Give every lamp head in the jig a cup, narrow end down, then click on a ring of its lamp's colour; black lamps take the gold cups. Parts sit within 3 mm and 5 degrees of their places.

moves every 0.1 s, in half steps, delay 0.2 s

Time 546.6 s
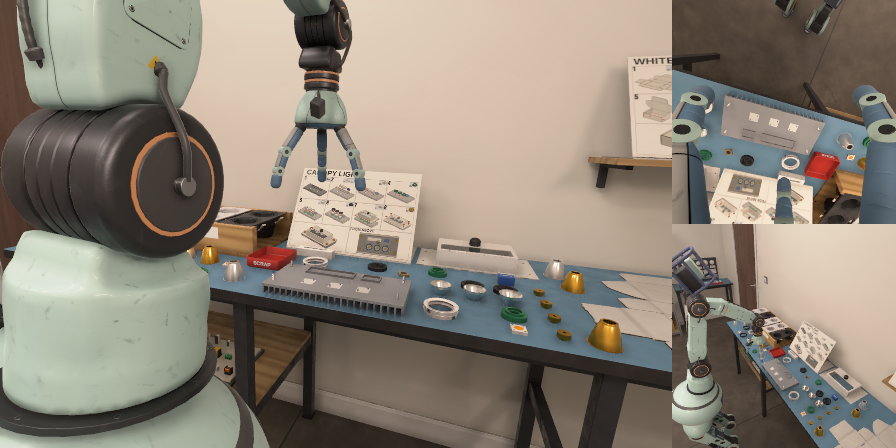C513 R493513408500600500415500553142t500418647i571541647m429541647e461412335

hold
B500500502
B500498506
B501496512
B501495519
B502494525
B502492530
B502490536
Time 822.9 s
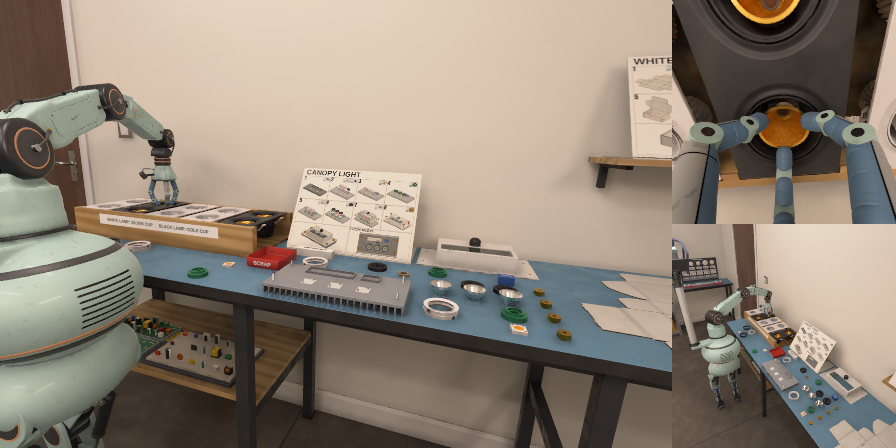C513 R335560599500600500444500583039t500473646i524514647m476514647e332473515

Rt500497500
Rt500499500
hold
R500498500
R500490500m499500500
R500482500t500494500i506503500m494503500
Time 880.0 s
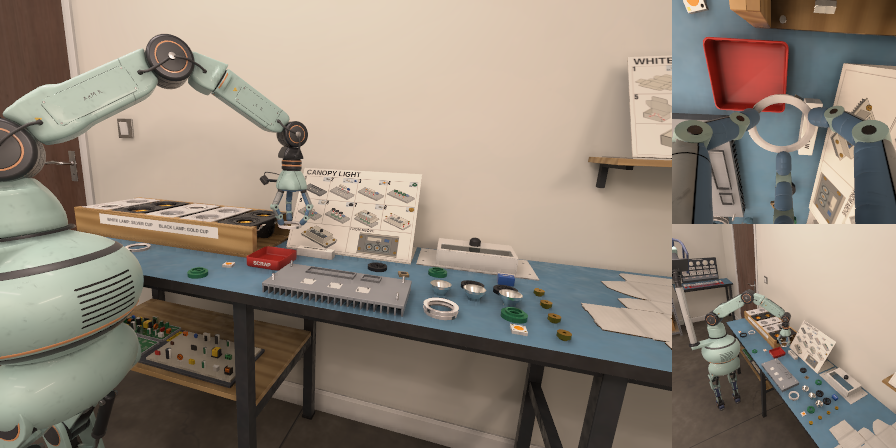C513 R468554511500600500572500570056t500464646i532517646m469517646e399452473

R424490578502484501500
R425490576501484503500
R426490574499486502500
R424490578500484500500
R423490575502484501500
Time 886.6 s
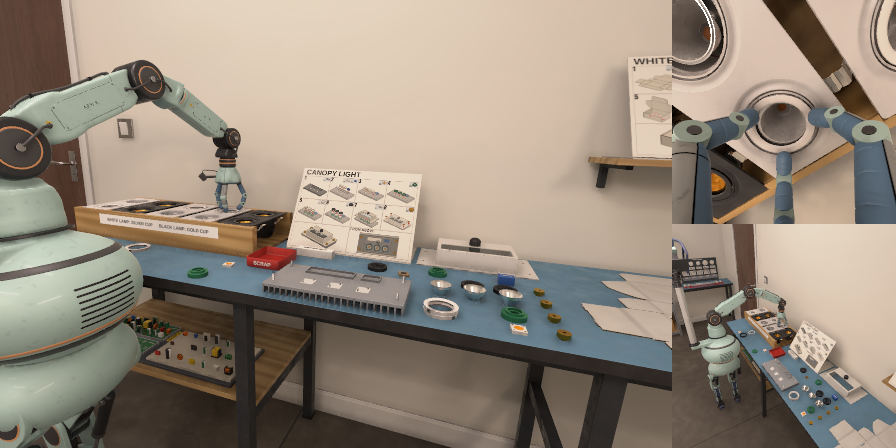C513 R405558575501600501503499600056t500463646i532517646m470517646e366461504

R501542498
hold
hold
R498536499
R498530499
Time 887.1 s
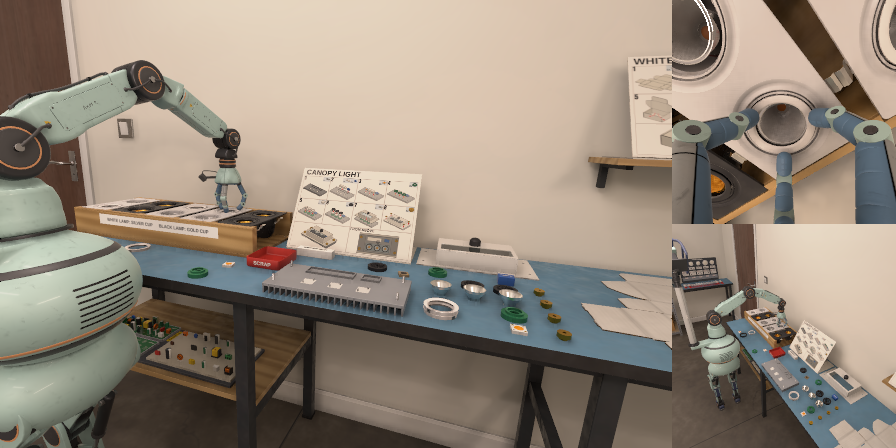C513 R405558575501600501503499600056t500463646i532518645m470518646e367461504

R499518497
R499508497
R498502499
R498498499
R498496499
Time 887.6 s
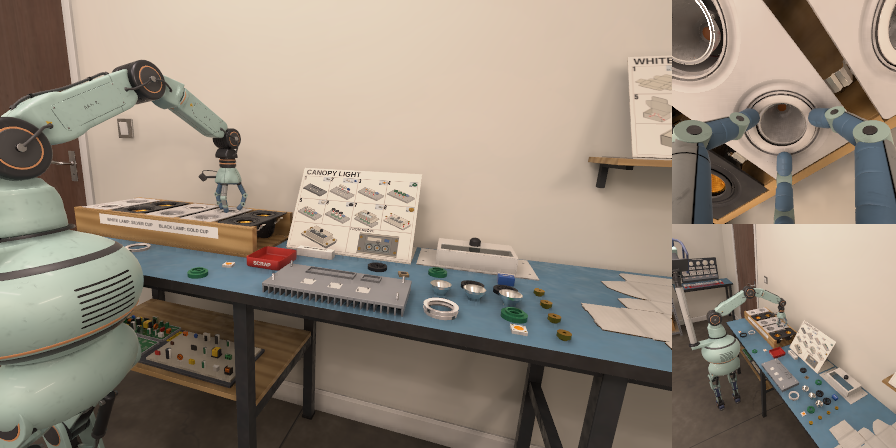C513 R405558575500600501503499600056t500464646i532518646m470518646e366460504

hold
R501498498
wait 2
Rt500505499i493496498m507495498
Rt500501500i498499500m501499500
R500500500t500497500i502501500m497501500
Rt500496500i503501500m496501500
Ri503502500m496502500
hold
Rm497502500
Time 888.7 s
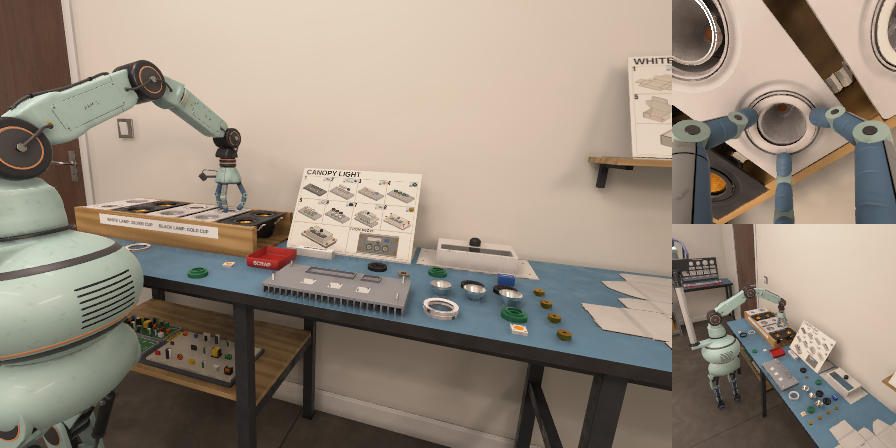C513 R405558574500600500503500600060t500461646i533519646m468519646e366460504

R500500500i502501501
R502492497
R505486489i502501501m497501501
R513480468m500500501
R522478445i500500499m501499500
R534486422
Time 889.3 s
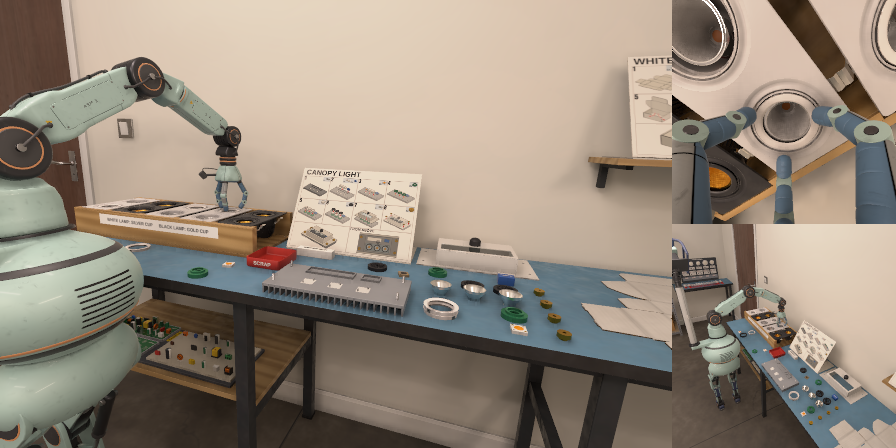C513 R406555572500600500503500600065t500460646i535520647m464521647e366459503

R542496406
R544498398
R543498397
R544498398
R544498398
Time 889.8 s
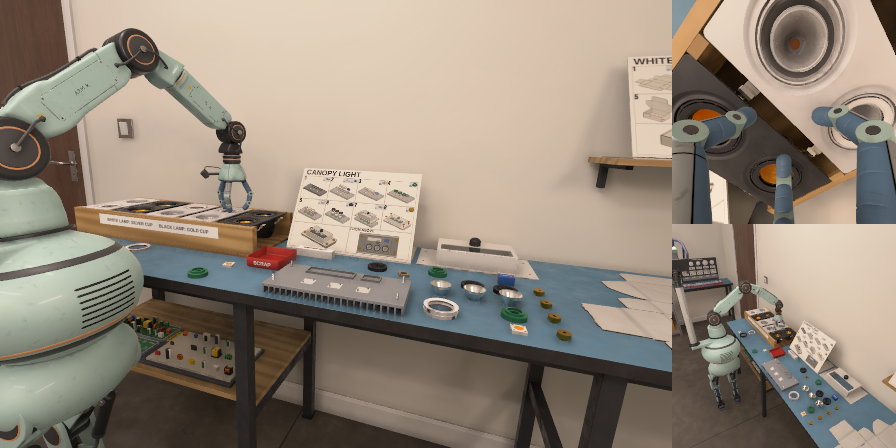C513 R416553549500600501503499600064t500460646i535520646m465520647e369445492

R543500400
R544500398
R545498396
R543498397
R544498398
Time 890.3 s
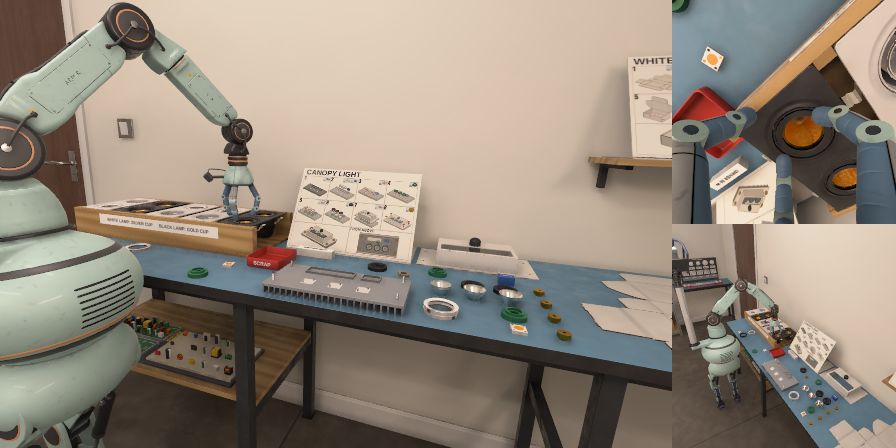C513 R428553520500600500503500600064t500460646i535520646m465520647e374436478

R543500400
R539508411
R530518429
R520522456
R511522479
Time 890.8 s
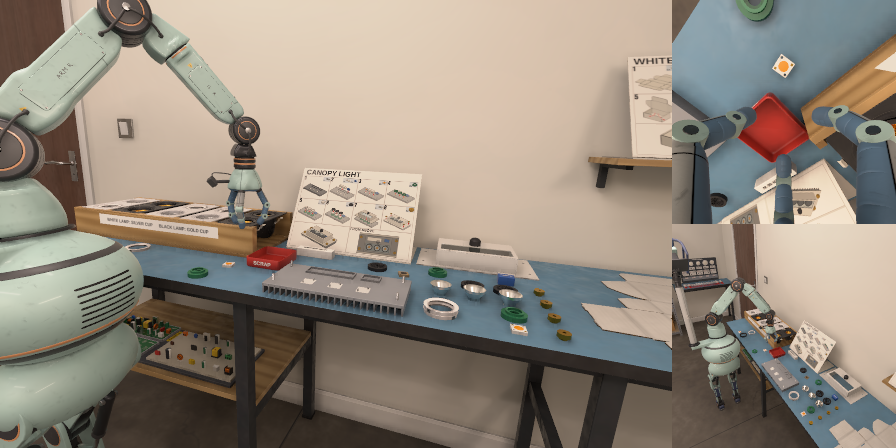C513 R440553494500600500503500600064t500460646i535520646m465520647e381432466

R503514492500500500500
hold
hold
hold
hold
hold
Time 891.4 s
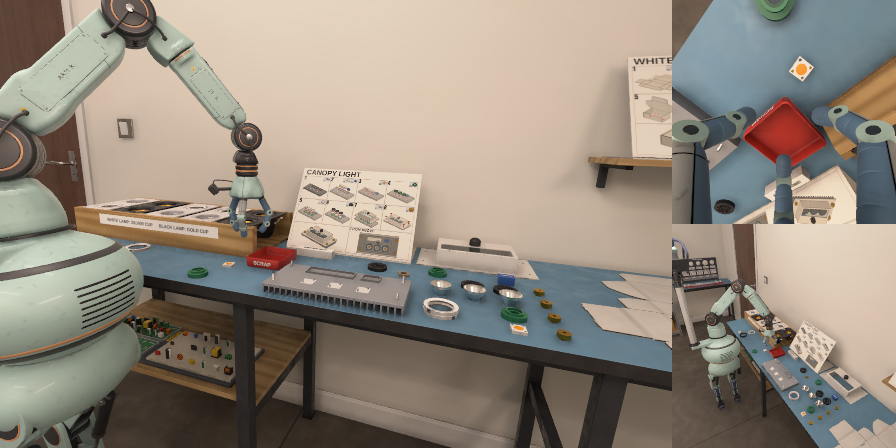C513 R442557490500600500503500600064t500460646i535520646m465520647e385433464

B498500500
B492500500
B483501500
B473502500
B464502500
B456502500
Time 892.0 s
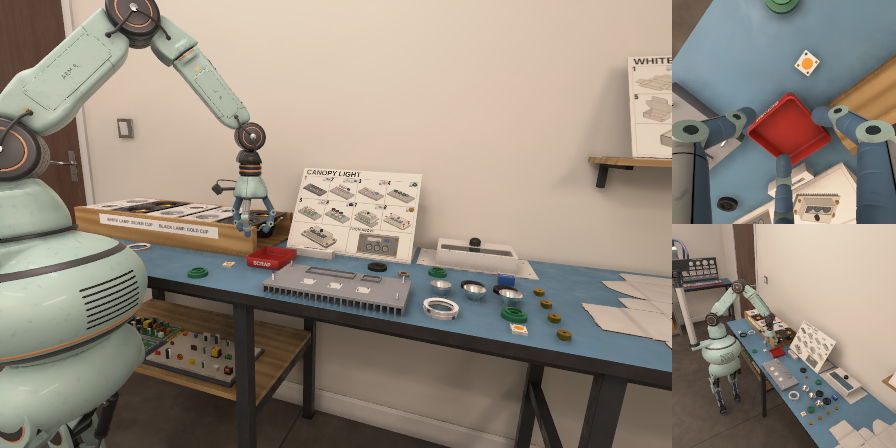C513 R446557488500600500503500600064t500460646i535520646m465520647e388433462

B450502500
B443502499
B439503499
B435503500
B432503500
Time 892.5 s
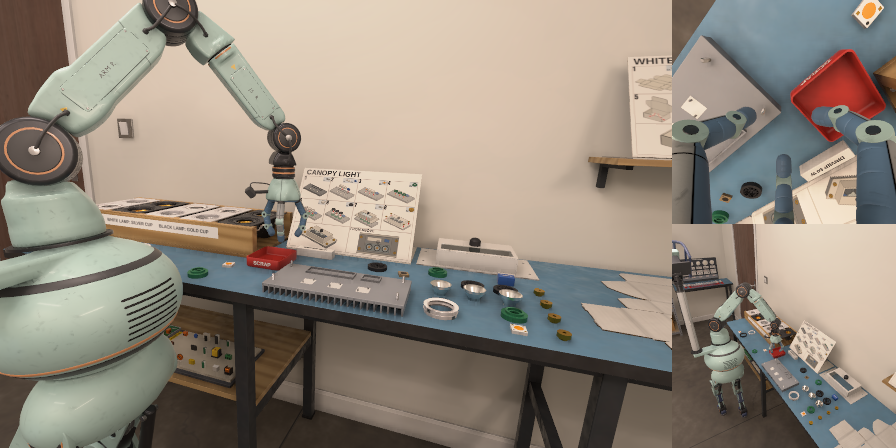C513 R471557478500600500503500600064t500460646i535520646m465520647e411433454

B431503500
B431504499
B433504499
B436503500
B438502500
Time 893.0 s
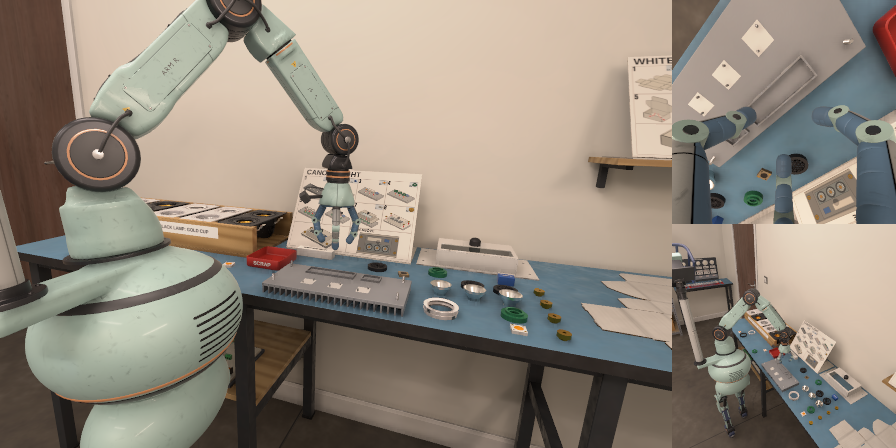C513 R506557464500600500503500600064t500460646i535520646m465520647e446433440

B443502500
B449503500
B457502500
B465502500
B473501500
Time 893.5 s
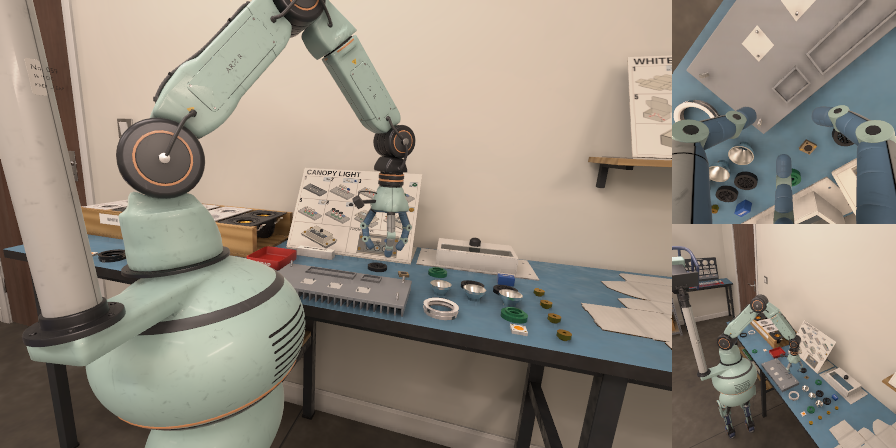C513 R536557453500600500503500600064t500460646i535520646m465520647e476433428

B482501500
B491500499
hold
hold
hold
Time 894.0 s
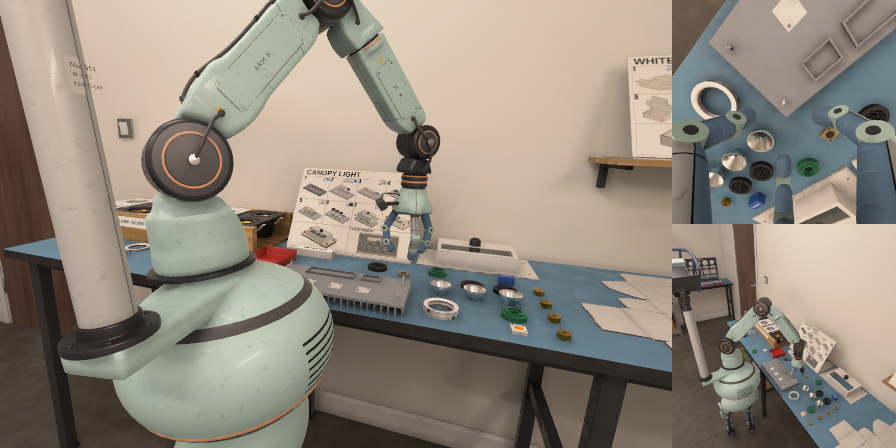C513 R546557449500600500503500600064t500460646i535520646m465520647e488433423

hold
R502502497
R506504487
R512510472
R524520446
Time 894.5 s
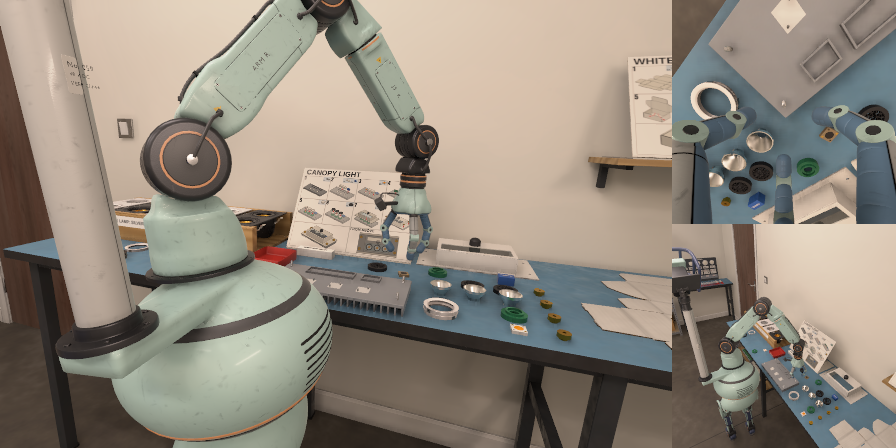C513 R546557449500600500503500600064t500460646i535520646m465520647e488433423

R534528422
R539532411
R539534411
R534528422
R525520445
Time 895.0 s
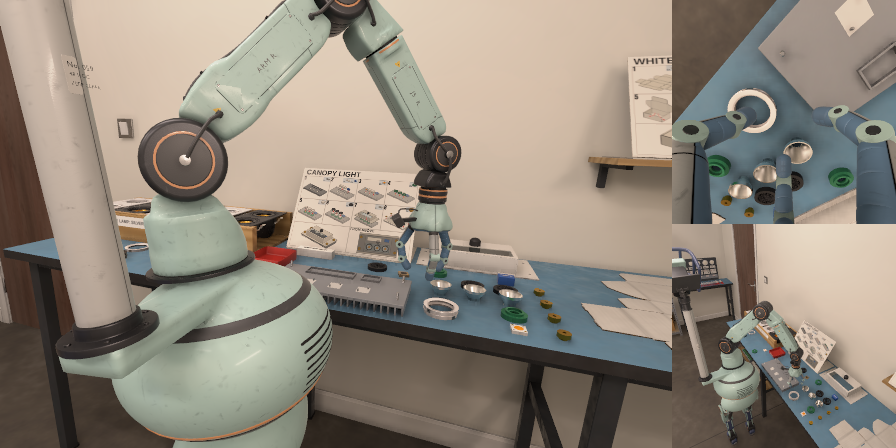C513 R554564430500600501503499600064t500460646i535520646m465520647e496435416

R512510472
R504502493
hold
hold
R500500500
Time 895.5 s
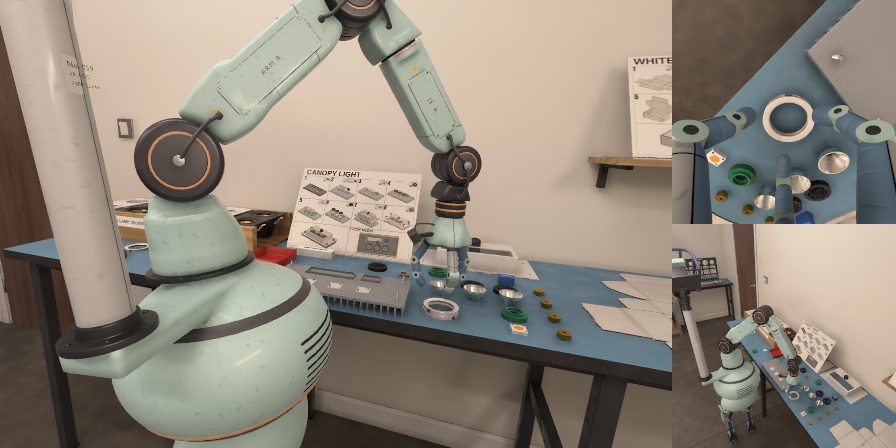C513 R558568420500600500503500600064t500460646i535520646m465520647e502438410

hold
R497500501
hold
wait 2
R504508505
R506516509
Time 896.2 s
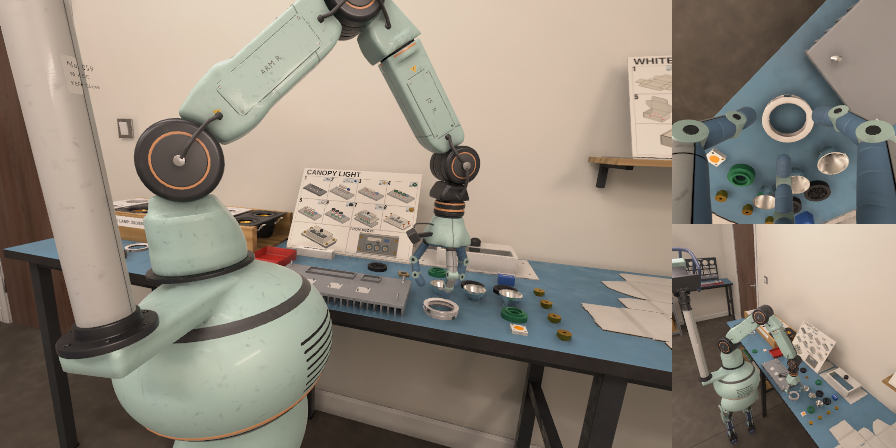C513 R558568420500600500503500600064t500460646i535520646m465520647e502438410

R509528512
R510538514
R508538510
R504530505
R501518503
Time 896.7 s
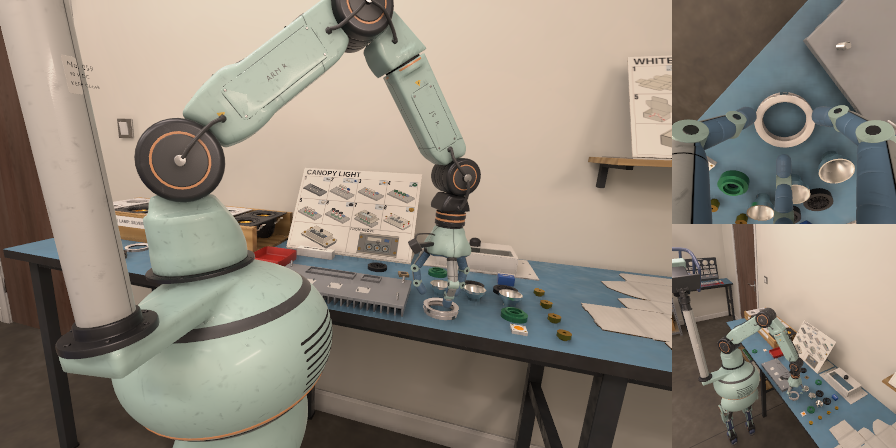C513 R560575423500600500503500600064t500460646i535520646m465520647e506443412

R500510500
R500504500
Ri499499500m501500500
Rt500504500i495497499m506497499
Rt500507499i491495498m509495498
Rt500506499i493496499
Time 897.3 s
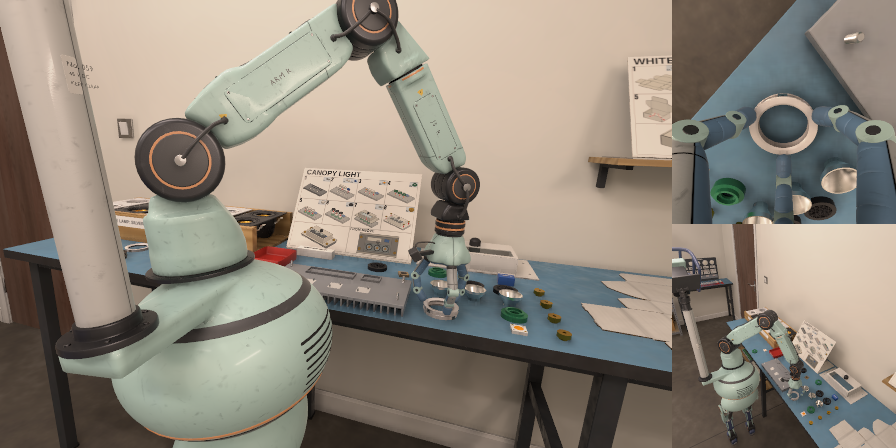C513 R560578423500600500503500600063t500460646i534520646m466519646e508446413

Rt500505499i493496499m508496499
Rt500505499i492496498m509496498
Rt500506499i490495498m510495498
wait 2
R498492499
R497478501
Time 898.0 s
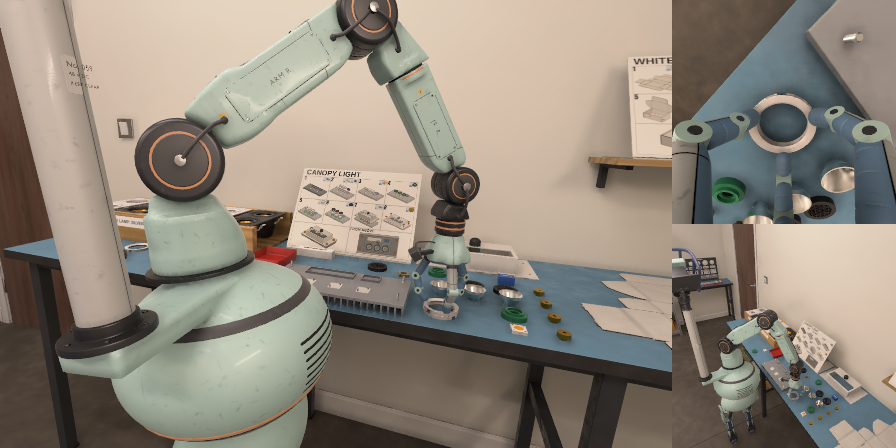C513 R560578423500600500503500600056t500464646i532518646m469518646e508445413

R492454505
R480438513
R458446530
R436464547
R421478559
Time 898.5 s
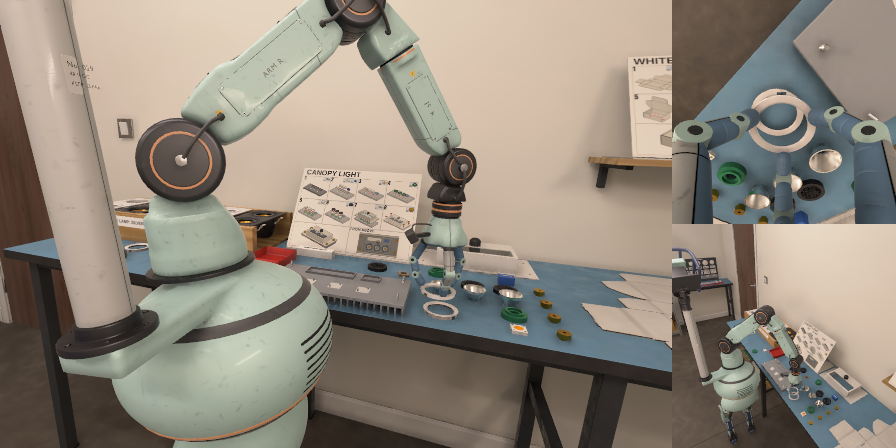C513 R557567426500600500503500600056t500464646i531518646m469518646e502439413

R413486564
R411490565
R411490565
R411490565
R411490565
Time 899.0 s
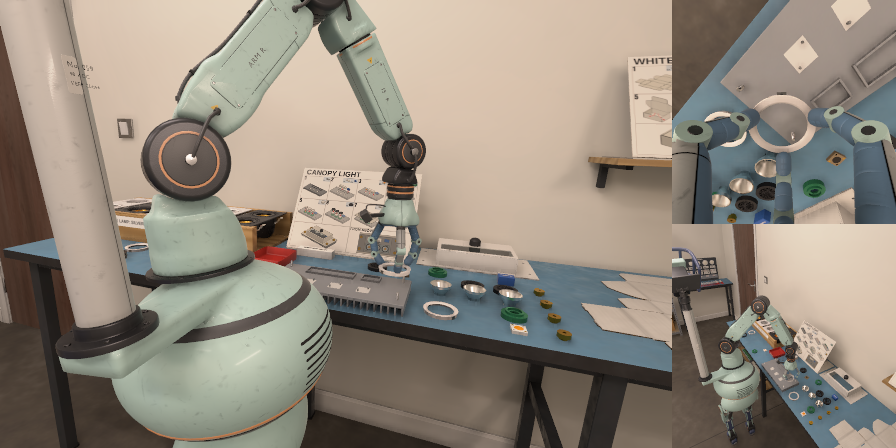C513 R535562442501600500503500600056t500464646i531518646m469518646e486431421

R411490565
R411488565
R411488565
R412490566
R413490564
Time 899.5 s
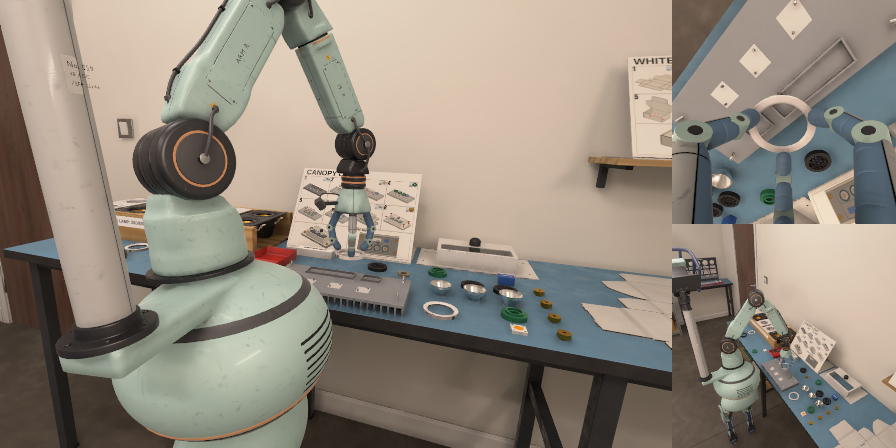C513 R510559460501600500503500600056t500464646i531518646m469518646e469426429

R412490566
R412490566
R411488567
R413488564
R412490566
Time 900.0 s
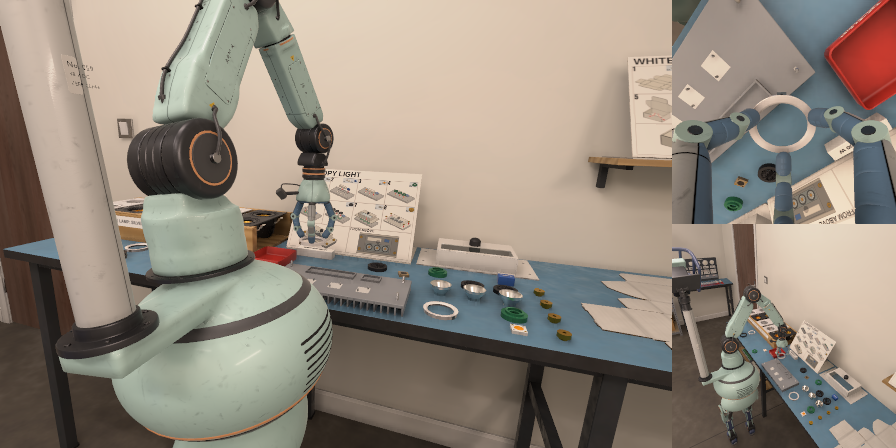C513 R485556478501600500503500600056t500464646i531518646m469518646e453425434

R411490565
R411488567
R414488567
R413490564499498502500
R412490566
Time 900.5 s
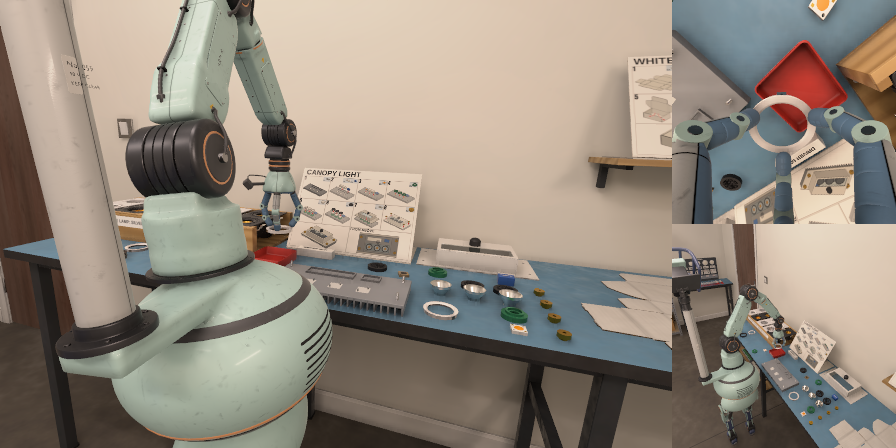C513 R461553496501600500503500600056t500464646i531518646m469518646e441427439

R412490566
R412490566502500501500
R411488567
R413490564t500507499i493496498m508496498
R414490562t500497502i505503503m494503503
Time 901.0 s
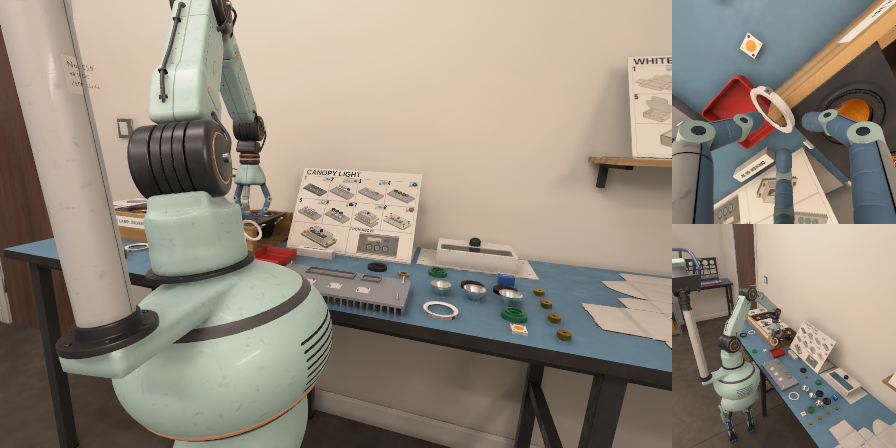C513 R436550514501600499503500600041t500469645i524514644m476514644e431432445

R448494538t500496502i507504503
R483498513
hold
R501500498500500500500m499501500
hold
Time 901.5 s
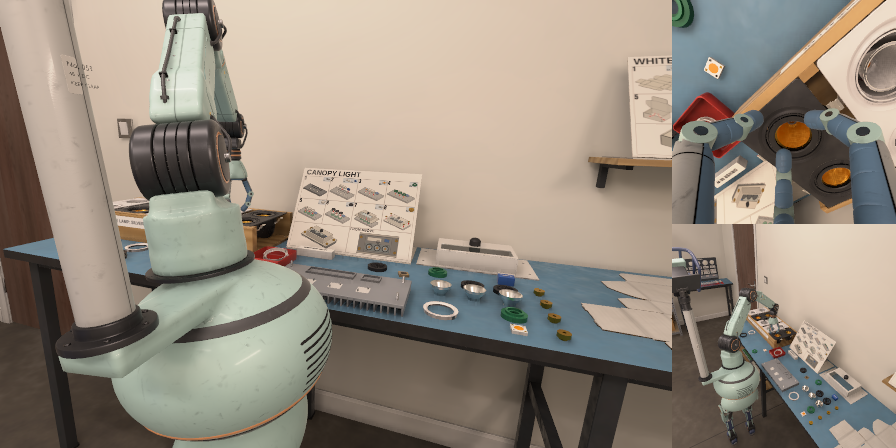C513 R422549525500600500503500600049t500468647i528516647m472516647e424438451

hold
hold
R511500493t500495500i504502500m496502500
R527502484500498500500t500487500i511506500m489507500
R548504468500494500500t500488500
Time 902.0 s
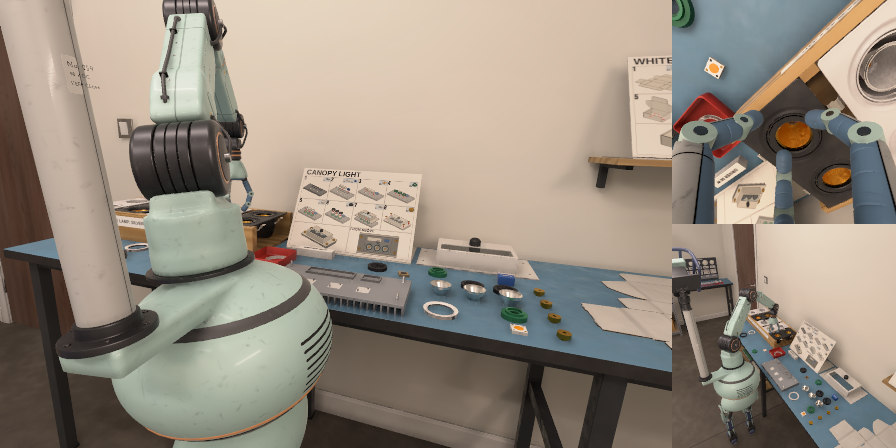C513 R422549524500600500503500600050t500467647i529517647m471516647e424438451

R567506452500492500500
R580508443500490500500
R585508442500490500500
R586508440500490500500i501501500
R586510440500490500500
